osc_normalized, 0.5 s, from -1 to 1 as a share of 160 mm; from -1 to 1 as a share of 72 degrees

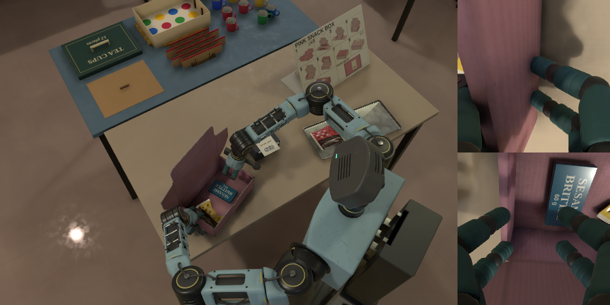R 494 -73 888, 16 2 -99, -15 99 0, 41, tips 19 -28 131, 19 29 131, -19 30 131, -19 -29 131. L 515 159 787, 1 -36 -93, -1 93 -36, 4, tips 18 4 128, 19 -17 129, -19 -17 129, -19 3 127. Base. Camera 43 522 2224, 33 -41 -85, -81 -59 -2

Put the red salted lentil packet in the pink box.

[-0.302, -0.799, 0.105, -0.021, 0.027, 0.204, 0.32, 0.000, 0.002, 0.002, 0.000, 0.004, 0.000, 0.000, -0.008, -0.002, 0.000, -0.003, 0.000, -0.001, -0.004, 0.001, 0.000, 0.000, 0.000, 1.00, 0.000, 0.000, 0.000, 0.000, 0.000, 0.000, 0.000, 0.000, 0.000, 0.000, 0.000, 0.000, 0.000, 0.000, 0.000]
